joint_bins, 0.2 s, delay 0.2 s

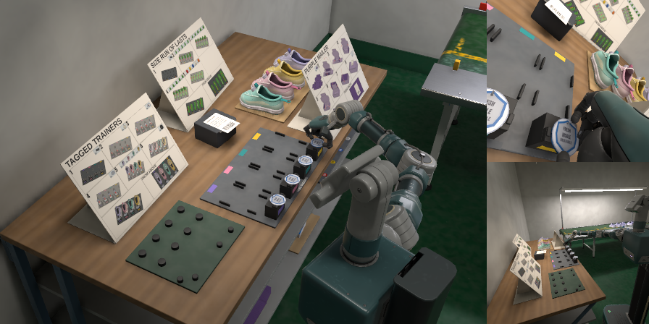R joints 49 70 -42 60 80 -53 -19, 579 -598 884, 2 -10 -99, 100 -1 2, 26, tips 16 18 106, 16 76 108, 6 43 72, -10 41 64, -22 39 58. Torso joints 650. Base. Camera -296 718 2115, 52 -55 -65, -72 -69 0

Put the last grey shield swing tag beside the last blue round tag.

128 128 128 128 128 128 128 79 128 126 129 128 130 128 128 128 128 128 128 128 128 128 128 128 128 128 128
